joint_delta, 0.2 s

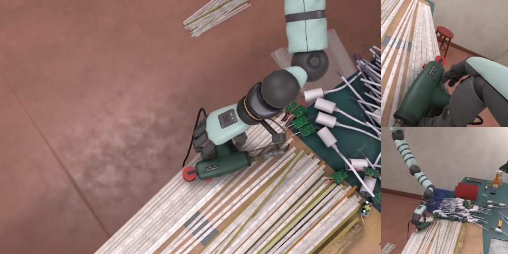R joints -27 39 34 57 -43 33, 607 107 30, 13 4 -99, 57 -82 4, 71, tips 15 5 125, 24 90 126, 5 92 125, -15 91 122, -37 91 108. Torso joints 323. Base. Camera 886 139 1139, -26 -10 -96, -33 94 -1

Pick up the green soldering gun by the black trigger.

R500504476484512524497t500501500i500500500m500499500r500500500l500499500
